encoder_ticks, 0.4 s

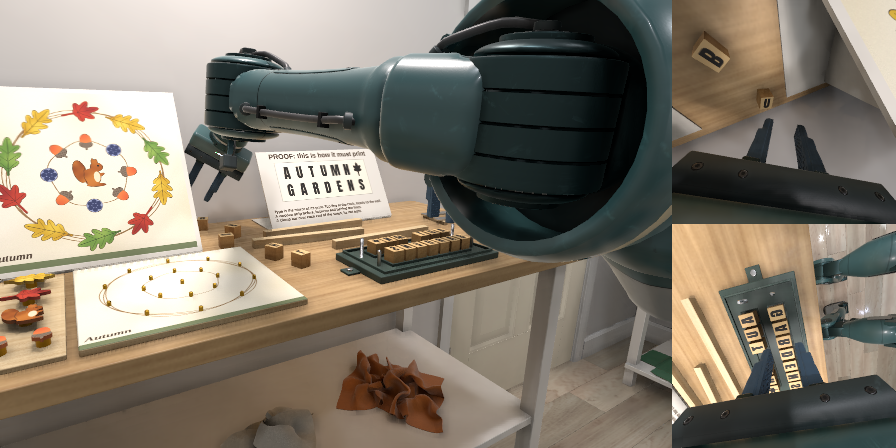R joints 94 20 -83 109 -84 97 -1, 371 -19 82, 1 0 -100, -100 -1 -1, 32. L joints 94 19 -95 42 -116 69 5, 741 278 82, 52 31 -79, 26 83 50, 31. Torso joints 276. Base. Camera -133 480 234, 83 -49 -25, -51 -86 2
3117,2275,1102,3286,1091,3149,2034,32,3113,2267,962,2531,723,2829,2107,31,276,0,0,2048

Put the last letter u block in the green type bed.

3117,2275,1102,3286,1091,3149,2034,32,3083,2274,952,2545,705,2797,2133,31,276,0,0,2048
